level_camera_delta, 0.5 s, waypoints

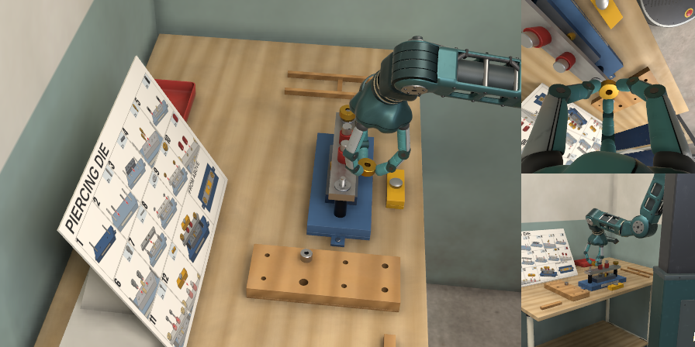R 180 903 1067, -12 99 -4, 22 -1 -98, 26, tips 0 -21 151, 20 11 152, -18 10 151. Base. Camera 1849, 0 66 76, 100 0 0

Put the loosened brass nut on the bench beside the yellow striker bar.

R540530490477616514485t500513494i481489490m516491491 B500500500
